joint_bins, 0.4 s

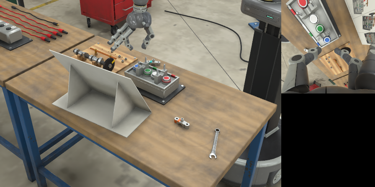R joints 34 50 20 80 -37 58 -3, 678 -245 996, 6 -4 -100, 94 -34 7, 41, tips 0 -33 176, 30 125 157, 0 31 178, -30 124 157. Torso joints 869. Base. Camera 1587 960 1803, -49 -64 -58, -79 61 -1

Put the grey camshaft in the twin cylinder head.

129 126 128 131 128 126 129 67 128 128 128 128 128 128 128 128 128 128 128 128 128 189 124 101
